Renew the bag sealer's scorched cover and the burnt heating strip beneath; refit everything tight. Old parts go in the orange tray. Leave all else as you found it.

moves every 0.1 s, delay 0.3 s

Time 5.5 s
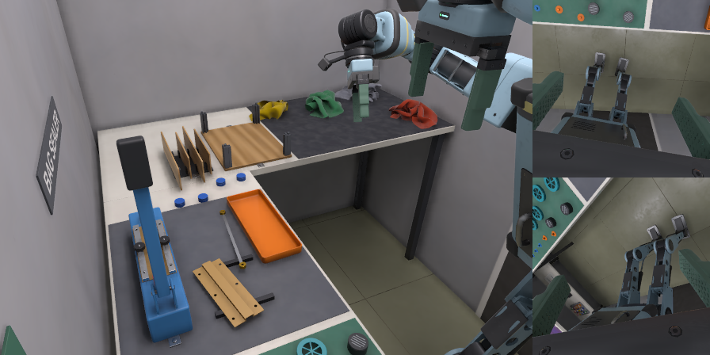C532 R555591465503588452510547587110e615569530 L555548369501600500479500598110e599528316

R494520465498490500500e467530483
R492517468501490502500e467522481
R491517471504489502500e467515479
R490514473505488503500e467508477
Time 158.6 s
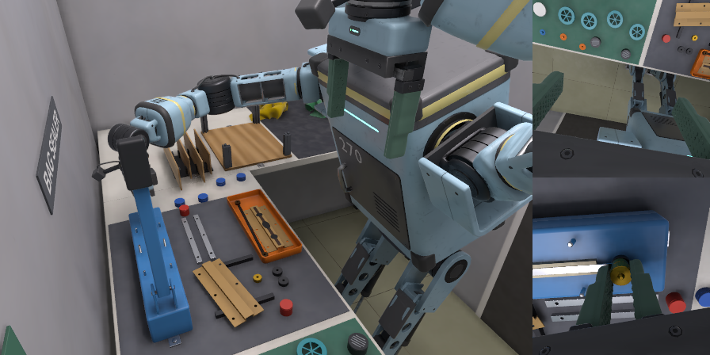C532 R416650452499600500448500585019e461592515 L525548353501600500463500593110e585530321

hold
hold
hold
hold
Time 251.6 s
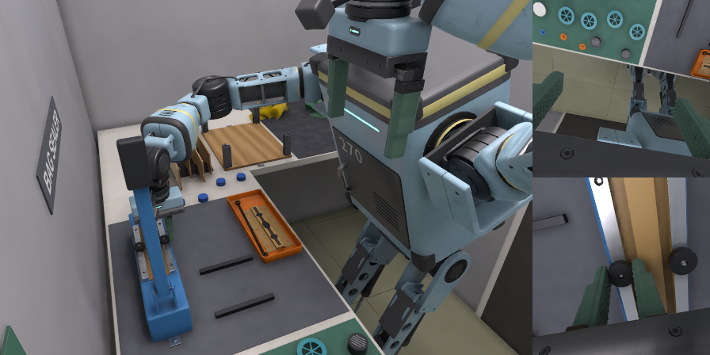C532 R434651426499600500408499461023e461588498 L525548353501600500463500593110e585530321

R501503500500500501504
R500502500
hold
R503499496500498500500
R508499490500495500500
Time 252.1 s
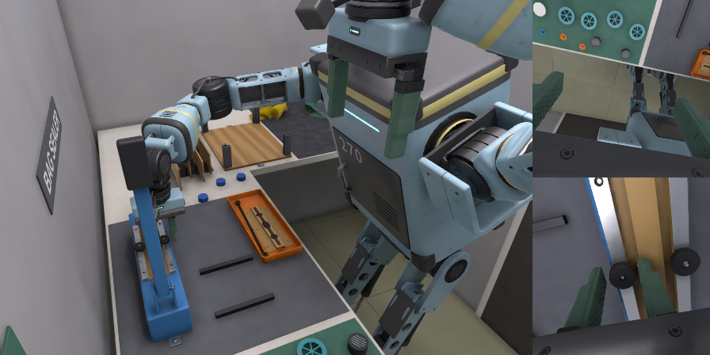C532 R435651426499600500408499462030e461588499 L525548353501600500463500593110e585530321

R505500497500492500500
R496500515500490499500
R488500522500491499500
R488500511500491499500
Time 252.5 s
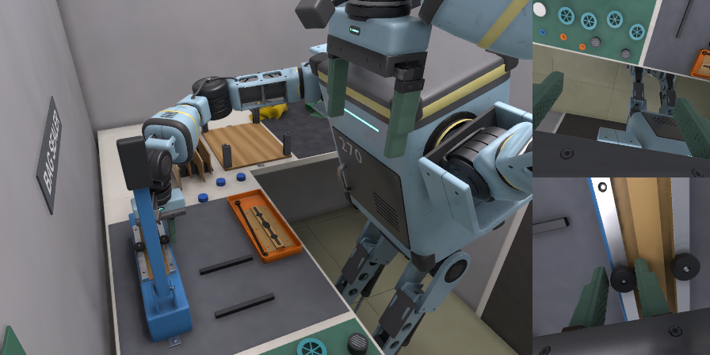C532 R435651425498600500408498460028e461588497 L525548353501600500463500593110e585530321

R497500493501491500500e500496490
R510500476501491500500
R516500477500491500500
R514499490499491501500
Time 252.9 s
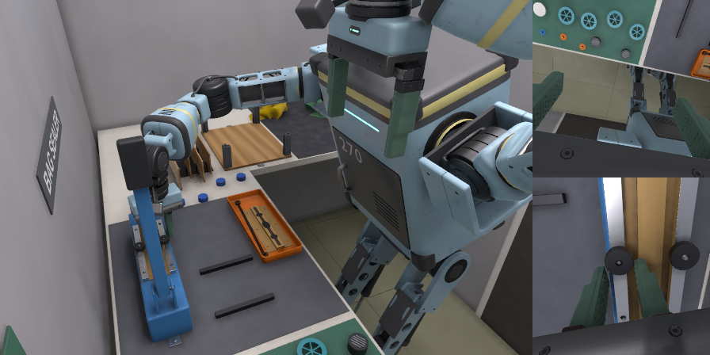C532 R432651430499600499416499446027e461588501 L525548353501600500463500593110e585530321

R502500509499491500500
R486500522500491500500
R480500519500491500500
R485500508501491500500
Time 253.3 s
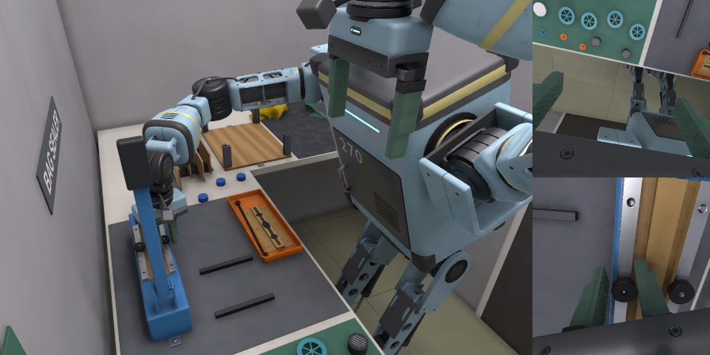C532 R438651423499600500424499435027e461588496 L525548352501600500463500593110e585530321

R499500492500491500500
R517500480500491500500
R522501482500491500500e500498491
R516500494500491500500e500497501
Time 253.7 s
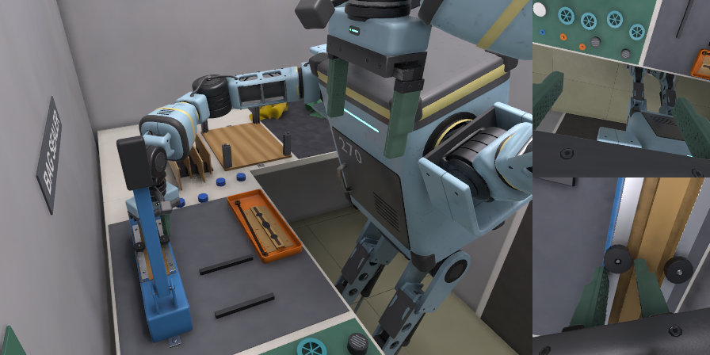C532 R432651429499600499433499426027e461588500 L525548353501600500463500593110e585530321

R500500508500491500500e499498509
R481499517499492500500e499499511
R477501514500494499500e500500504
R483501504501497500500
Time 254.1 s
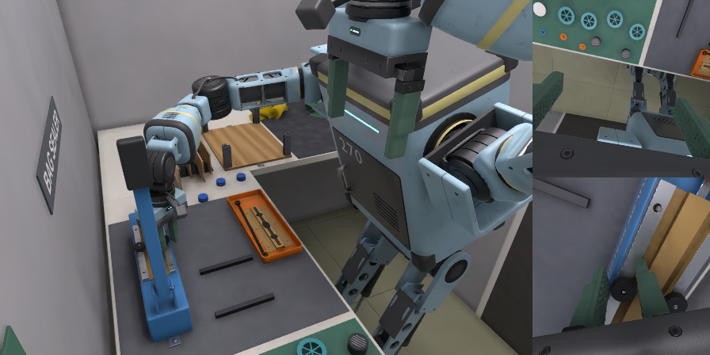C532 R438651424499600500444499417027e461587497 L525548353501600500463500593110e585530321

R501500491500499500500
R520500484
R526499486
R517499495
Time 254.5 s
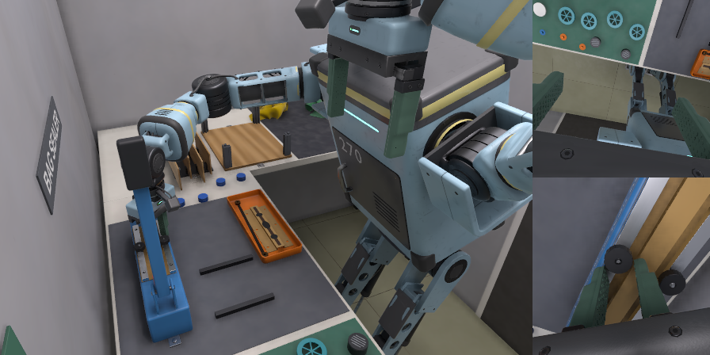C532 R431651428499600500454499411027e461587498 L525548353501600500463500593110e585530321

R499500507
R480501516
R475500513
R484500504
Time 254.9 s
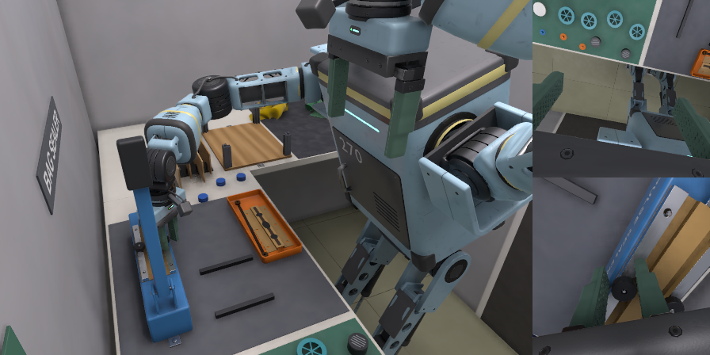C532 R438651424499600500454499411027e461587498 L525548353501600500463500593110e585530321

R502500491
R520500484
R525500486e500497497
R517500495
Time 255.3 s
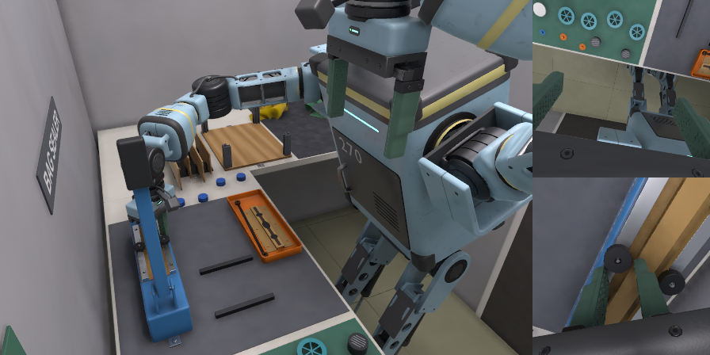C532 R431651428499600499454499411027e461588499 L525548353501600500463500593110e585530321

R499500508
R480500516
R476500512
R486500503
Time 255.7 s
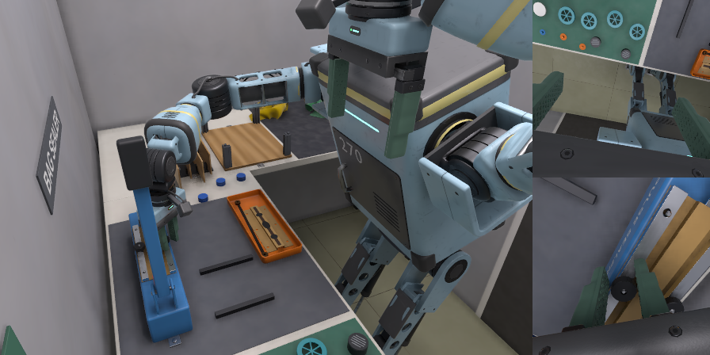C532 R438651424499600500454499411027e461587498 L525548353501600500463500593110e585530321

R502500491
R516500486
R520499488
R514499497
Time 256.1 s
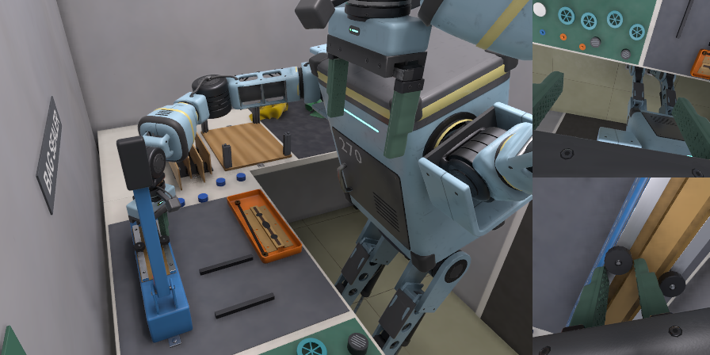C532 R431651428499600499453499411027e461588499 L525548353501600500463500593110e585530321

R500500506
R485500513
R481500510
R486501502
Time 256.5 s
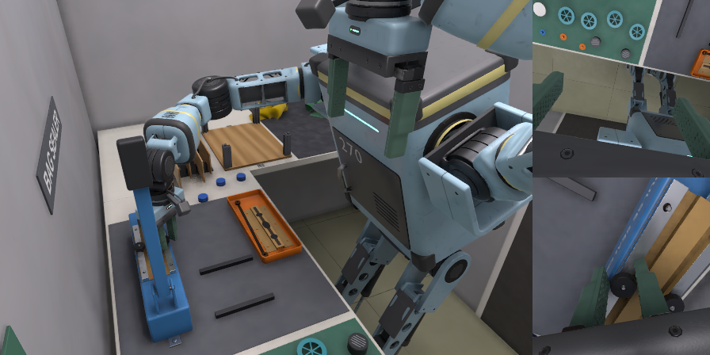C532 R438651425499600500454499411027e461588498 L525548353501600500463500593110e585530321

R500500492e500497491
R515500487
R520499488
R514499497
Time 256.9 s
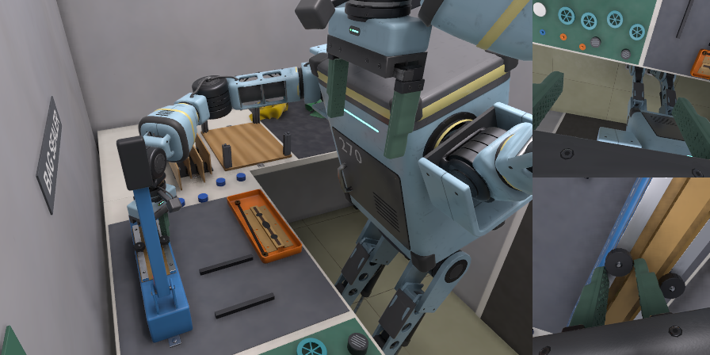C532 R432651428499600500454499411027e461588498 L525548353501600500463500593110e585530321

R500499507
R485500513
R484500510
R497501501
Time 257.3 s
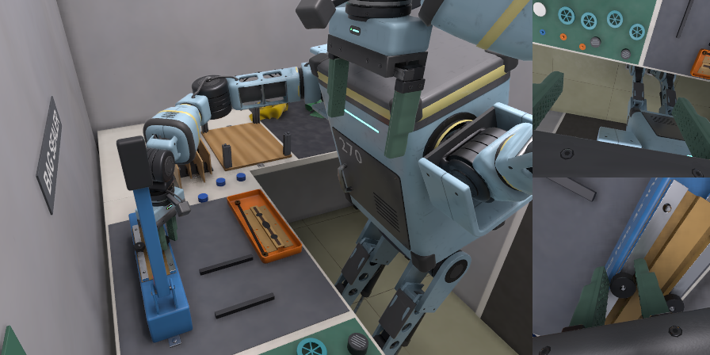C532 R437651425499600500454500411027e461587498 L525548353501600500463500593110e585530321

R505501494
R504500495
hold
R500500500
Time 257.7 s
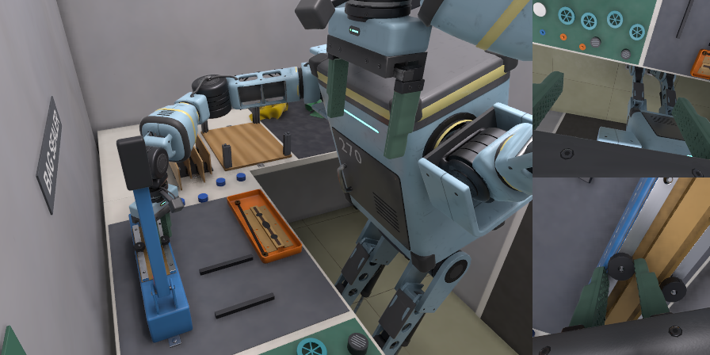C532 R434651427499600499453499411027e461588499 L525548353501600500463500593110e585530321

hold
R500500500500500500473
hold
hold
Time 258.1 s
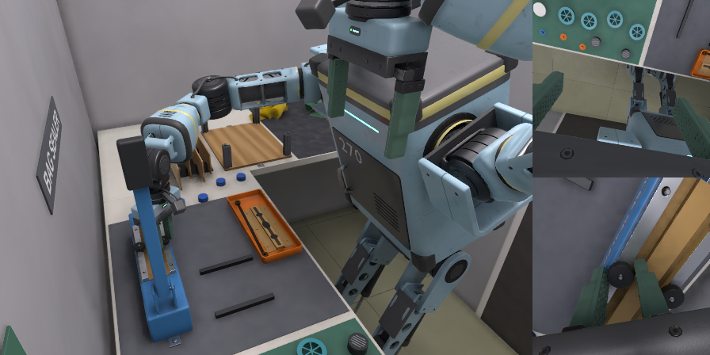C532 R435651426499600500454499411027e461588498 L525548353501600500463500593110e585530321

hold
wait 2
R500500499500517500500
R500500499500535500500e501498501
R500500500500546501500
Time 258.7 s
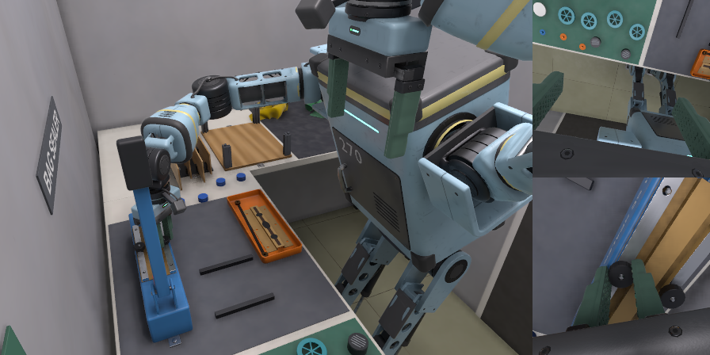C532 R435651426499600500454499411022e461588498 L525548353501600500463500593110e585530321

R500500500500551501500
R500500500499554501500e500501501
R500500500499554501500
R500500500500548501500
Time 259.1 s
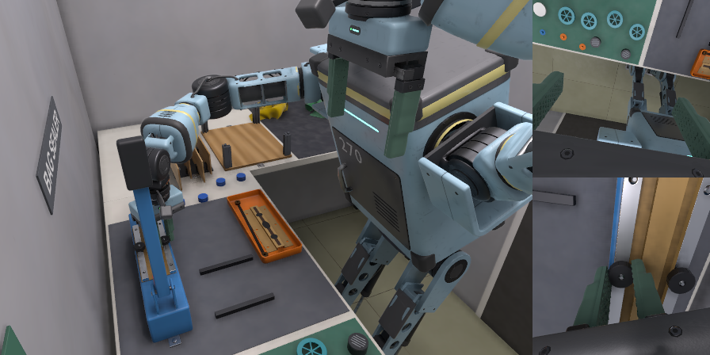C532 R435651426499600500420499440022e461588498 L525548353501600500463500593110e585530321

R501500500500540501500
R501500500500524501500e499498501
hold
hold
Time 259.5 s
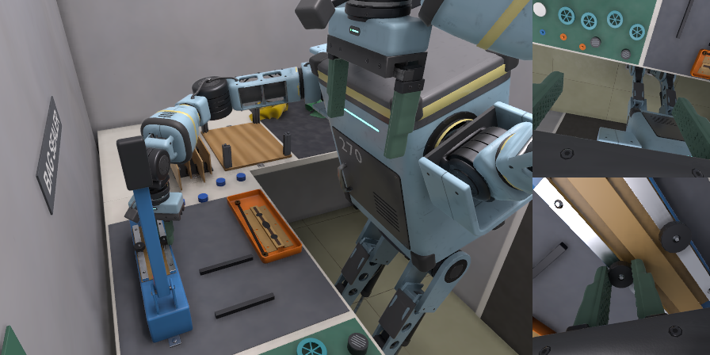C532 R434651426499600500401499515022e461589498 L525548353501600500463500593110e585530321

R501500500500500500500
hold
hold
R501500500500518501500
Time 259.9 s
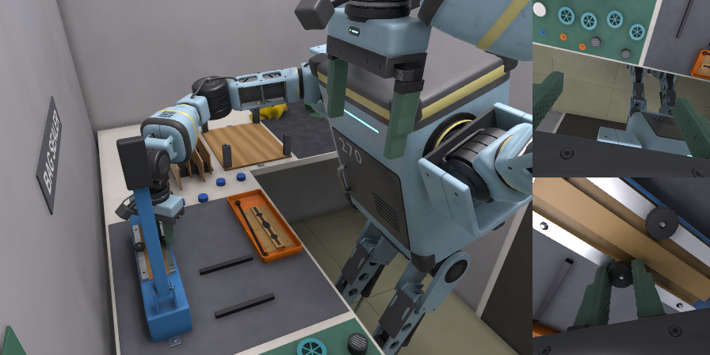C532 R434651426499600500406499535022e461588498 L525548353501600500463500593110e585530321

R501500500500536501500
R501500500500542501500
R501500500500540500500e500499500
R501500500500525500500
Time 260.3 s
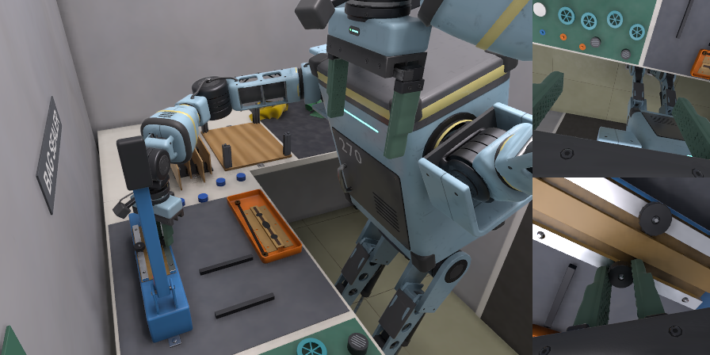C532 R434651426499600500411499546022e461588498 L525548353501600500463500593110e585530321

R501500500500509500500
hold
hold
R501500500500517500500
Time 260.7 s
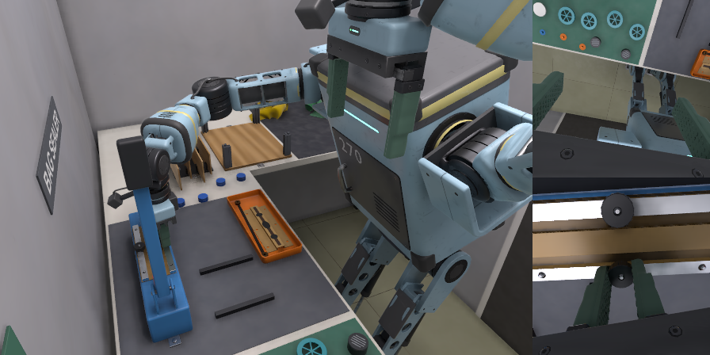C532 R434651426499600500447500584022e461589498 L525548353501600500463500593110e585530321

R501500500500533500500
R501500500500539501500
R501500499500537501500
R501500499500523500500e500498500
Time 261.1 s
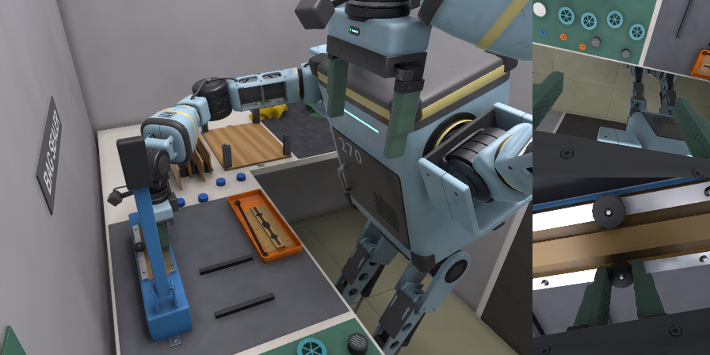C532 R434651426499600500463500593022e461589498 L525548353501600500463500593110e585530321

hold
R501500499500503500500
hold
hold
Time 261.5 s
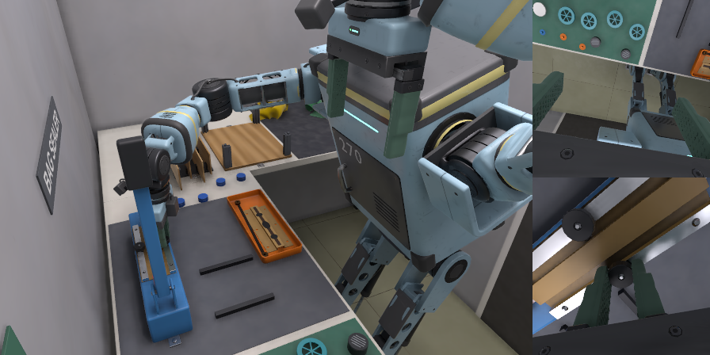C532 R434651427499600500503500600022e461589498 L525548353501600500463500593110e585530321

R501500499500501500510
R501500499500501500507
hold
hold
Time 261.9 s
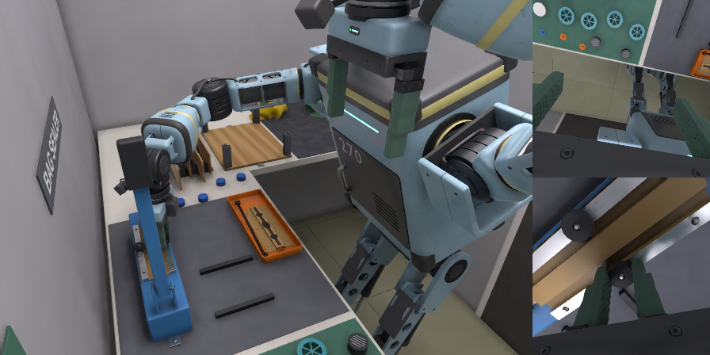C532 R434651427499600500504500600022e461589498 L525548353501600500463500593110e585530321

R500500501500498500500
R500500501500487500500
R500500500500474499500
R500500500500461499500
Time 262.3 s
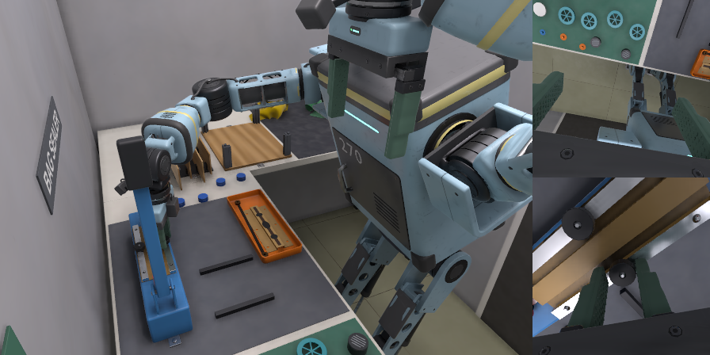C532 R435651426499600500504500600029e461589498 L525548353501600500463500593110e585530321

R500500500500453500500
R500500500500457500500e500496500
R500500500500468500500
R500499500500482500500
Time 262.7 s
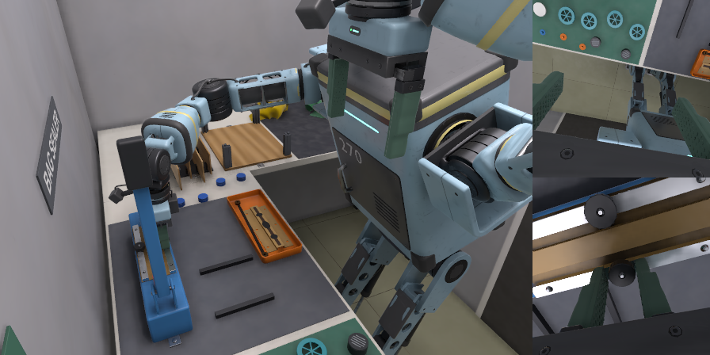C532 R435651426499600500459500591029e461590498 L525548353501600500463500593110e585530321

R500501500
hold
hold
hold
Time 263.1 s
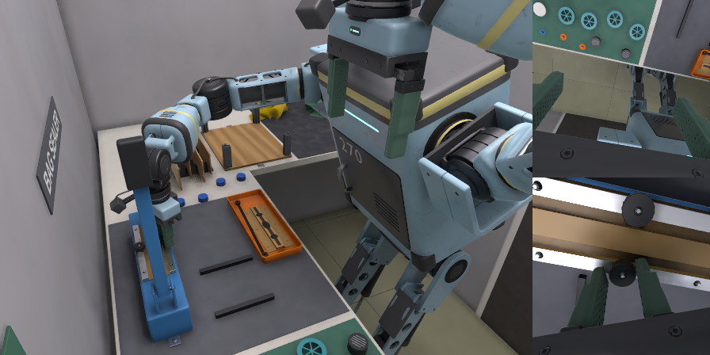C532 R435651426499600499427500568029e461589499 L525548353501600500463500593110e585530321

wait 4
R500500500500500500471
hold
hold
hold
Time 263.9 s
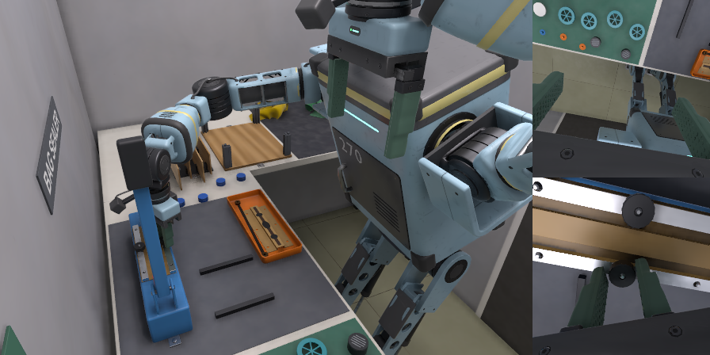C532 R435651426499600499427500568029e461589499 L525548353501600500463500593110e585530321

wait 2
R501500499500512500500
R501500499500524500500
R501500500500529500500
R501500500500529500500
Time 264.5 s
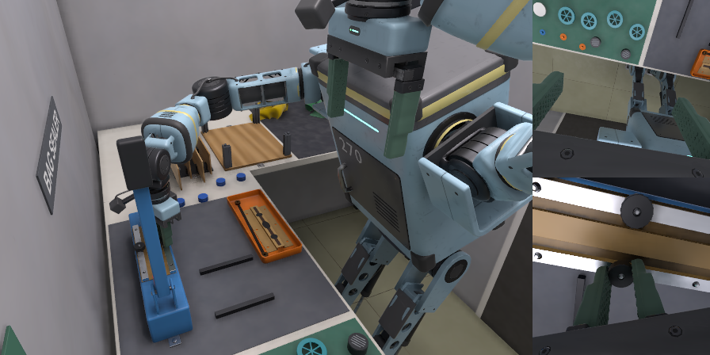C532 R434651426499600499428500569022e461589499 L525548353501600500463500593110e585530321

R501500499500519500500
R501500499500508500500
hold
hold
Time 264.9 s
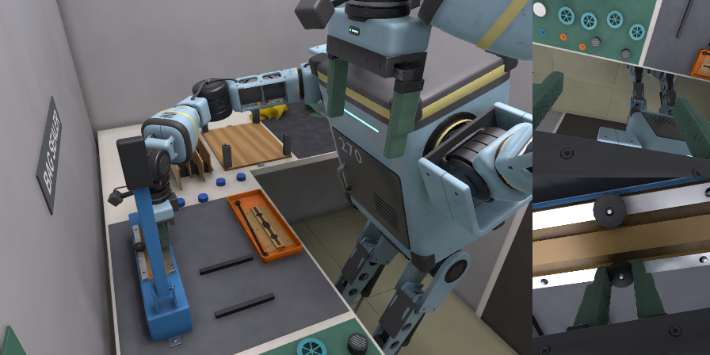C532 R434651426499600500455500589022e461590499 L525548353501600500463500593110e585530321

R501500499500519500500e500497500
R501500499500532500500
R501500499500525500500
hold
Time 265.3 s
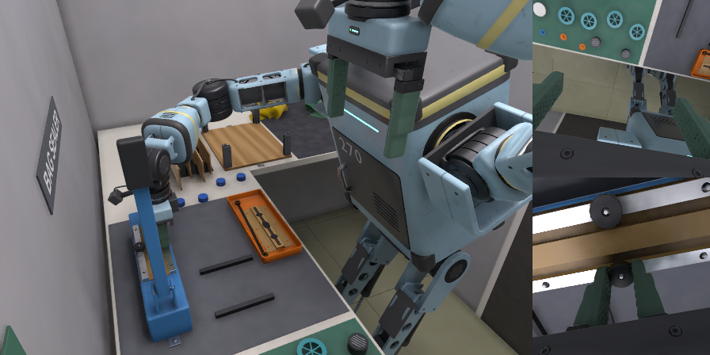C532 R434651426499600500460500592022e461590498 L525548353501600500463500593110e585530321

hold
hold
R500500499500502500511
hold
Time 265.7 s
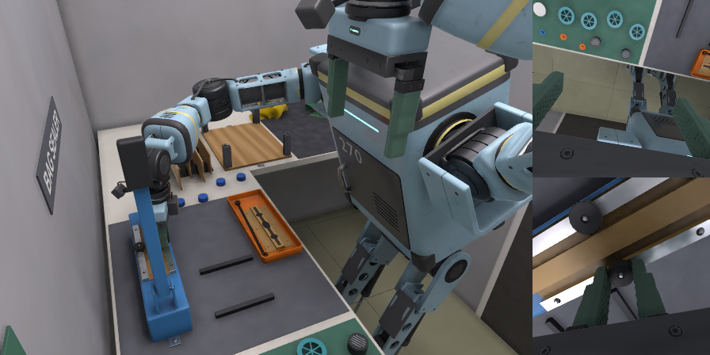C532 R435651427499600500488500599023e461589498 L525548353501600500463500593110e585530321

hold
hold
hold
hold
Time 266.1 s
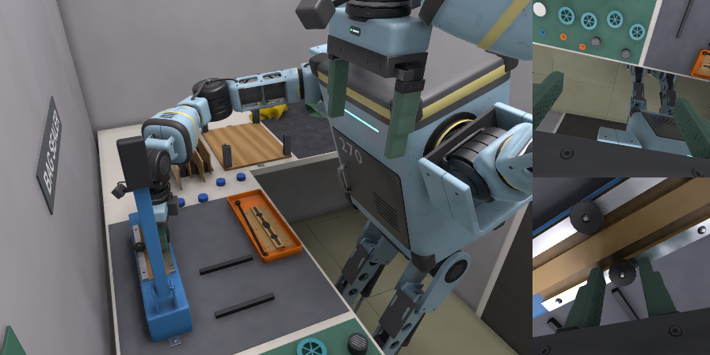C532 R435651426499600500489500599034e461589498 L525548353501600500463500593110e585530321

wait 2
R500493500
R500485501
R503477507499496500500
R508473514500491500500
R511476521500487500500
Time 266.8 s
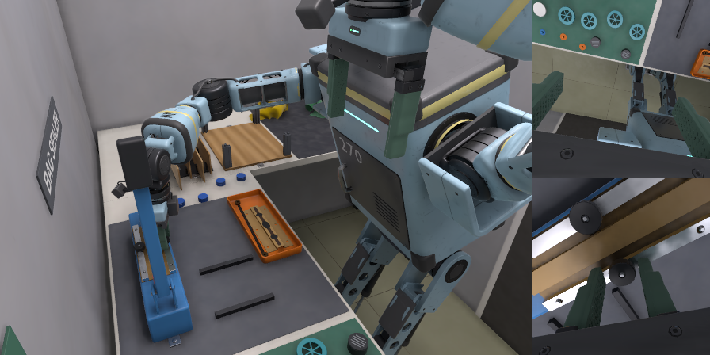C532 R435651426499600500490500599034e461589498 L525548353501600500463500593110e585530321

R514482526500483500540e500488530
R515486528500482499540
R515487528501482499540
R515487528501482499530
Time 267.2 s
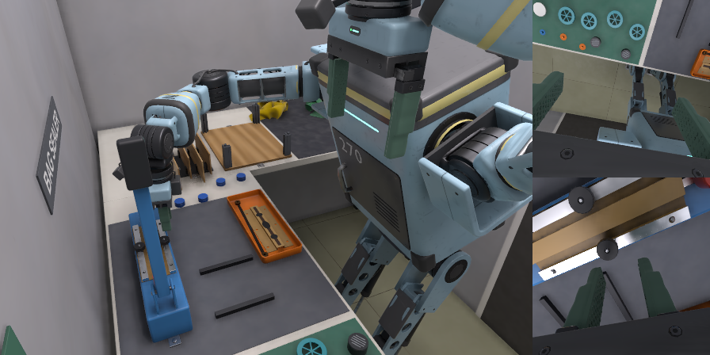C532 R438640432498600499478500598034e460584506 L525548353501600500463500593110e585530321

R515486527500482499500
R515486528500482499500
R515487528500482500500
R515487527500482500500
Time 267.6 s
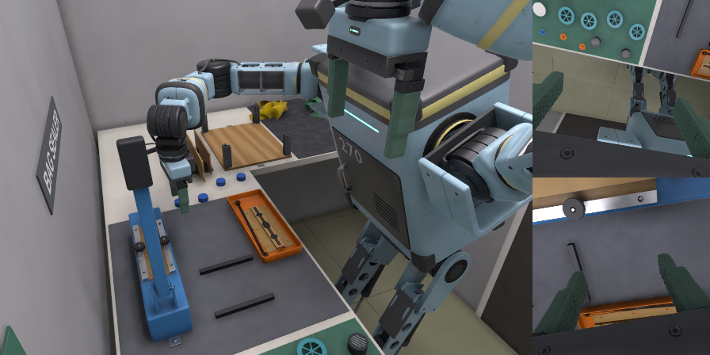C532 R444634445499600500452500588079e461581520 L525548353501600500463500593110e585530321

R516486528501482499500
R516486528501482499500
R515486527500483499500e513492527
R514487526500484499500
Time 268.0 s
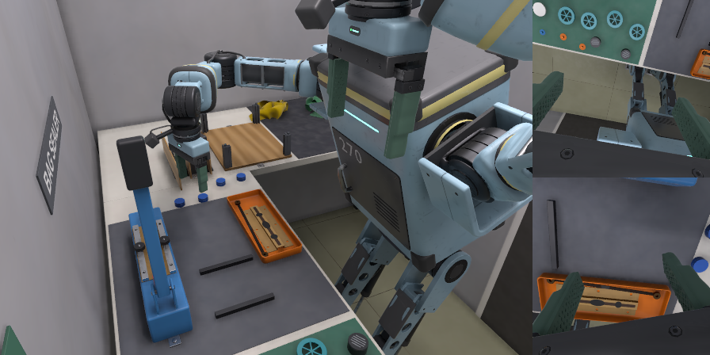C532 R450629456499600499432500573080e465578533 L525548353501600500463500593110e585530321

R512489523500485500500
R509493517501489500500
R506495510501494499500
R502497504500497499500
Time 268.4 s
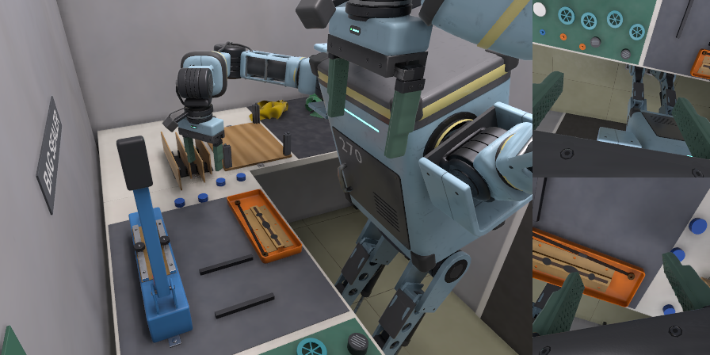C532 R458622469500600499413500549080e470576545 L525548353501600500463500593110e585530321

R500499501
hold
hold
hold
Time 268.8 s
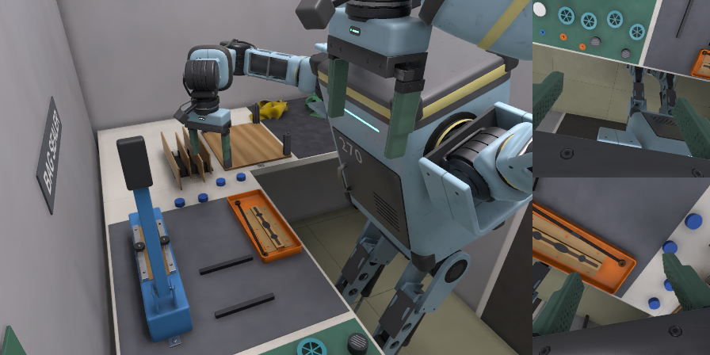C532 R461619475500600500408500538080e473575550 L525548353501600500463500593110e585530321

hold
hold
hold
hold
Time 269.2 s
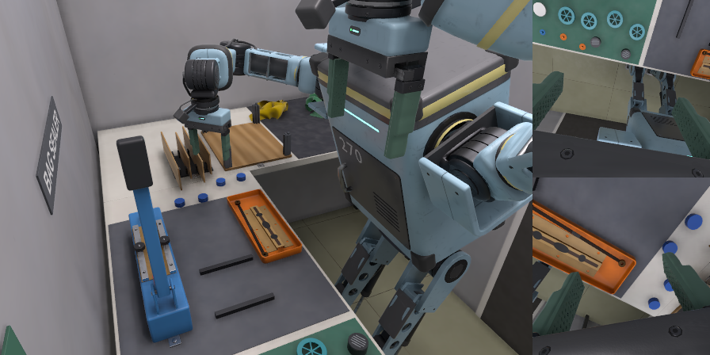C532 R461619475500600500408500538080e473575550 L525548353501600500463500593110e585530321

hold
hold
hold
